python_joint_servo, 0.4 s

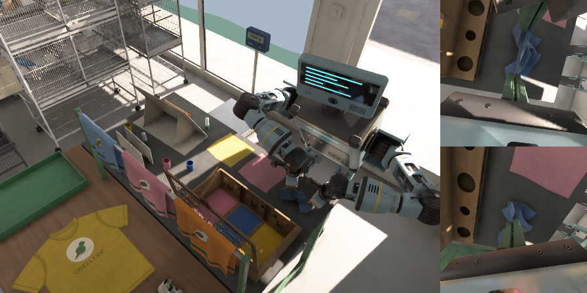R joints 144 10 -107 104 113 -73 145, 413 18 97, -7 1 -100, -85 -53 5, 3. L joints 136 50 -102 124 107 -64 -19, 413 128 96, -6 -38 -92, -100 -1 7, 2. Torso joints 336. Base. Camera 1252 377 1242, -51 -48 -72, -69 73 0
right.servo_j([2.505, 0.169, -1.861, 1.809, 1.967, -1.275, 2.532])
right.gripper.move(0.003)
left.servo_j([2.372, 0.877, -1.789, 2.168, 1.876, -1.114, -0.333])
left.gripper.move(0.002)
torso.move(0.336)
base.move(0.000, 0.000, 0.000)

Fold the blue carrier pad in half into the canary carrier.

right.servo_j([2.445, 0.149, -1.916, 1.754, 1.868, -1.228, 2.511])
right.gripper.move(0.005)
left.servo_j([2.298, 0.856, -1.820, 2.110, 1.759, -1.056, -0.363])
left.gripper.move(0.000)
